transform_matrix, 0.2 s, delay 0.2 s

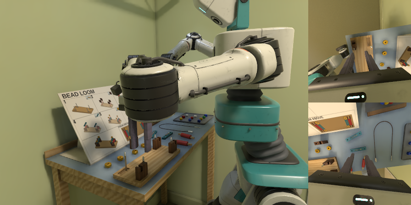R 350 -180 123, 0 0 -100, -55 -84 0, 43. L 371 197 102, 0 0 -100, 96 -29 0, 41. Base. Camera 165 774 358, 26 -95 -18, -97 -26 -4
right matrix: 0.837 -0.547 0.000 0.350 -0.547 -0.837 0.003 -0.180 -0.002 -0.002 -1.000 0.123; gripper: 0.043
left matrix: 0.294 0.956 0.002 0.371 0.956 -0.293 -0.003 0.197 -0.003 0.002 -1.000 0.102; gripper: 0.041
base: 0.000 0.000 0.000

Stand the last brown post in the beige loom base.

right matrix: 0.837 -0.547 -0.001 0.350 -0.547 -0.837 0.003 -0.180 -0.002 -0.002 -1.000 0.122
left matrix: 0.276 0.961 -0.001 0.420 0.961 -0.276 -0.003 0.112 -0.003 0.000 -1.000 0.106
